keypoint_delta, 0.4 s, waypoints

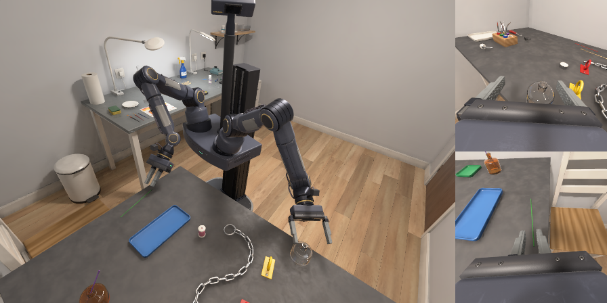R -307 721 721, -37 60 -71, -89 0 46, 22. L 341 688 441, 3 34 -94, -100 0 -3, 110. Base. Camera 774, 4 59 81, 100 -6 0

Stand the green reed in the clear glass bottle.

R495504492496499503504499499 L494503499512499501488499500 B500500500
